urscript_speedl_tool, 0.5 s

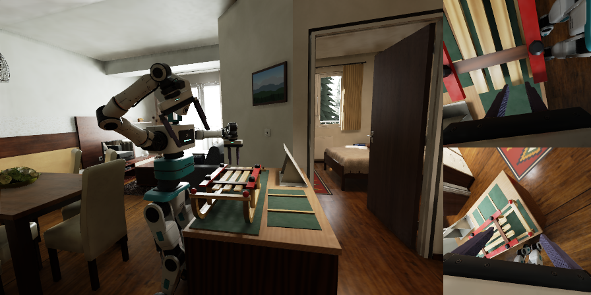R -117 58 809, 35 91 22, -78 42 -47, 128. L 74 316 1427, 0 100 0, -94 0 34, 44. Base. Camera 504, -1 14 99, 100 5 0

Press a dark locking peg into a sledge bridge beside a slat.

speedl(in_tool([0.000, 0.000, 0.000, 0.00, 0.00, 0.00]), a=5) # right
rq_move(0) # right
speedl(in_tool([-0.222, -0.015, 0.038, -0.02, 0.00, 0.57]), a=5) # left
rq_move(187) # left
set_base([0.000, 0.000, 0.000])
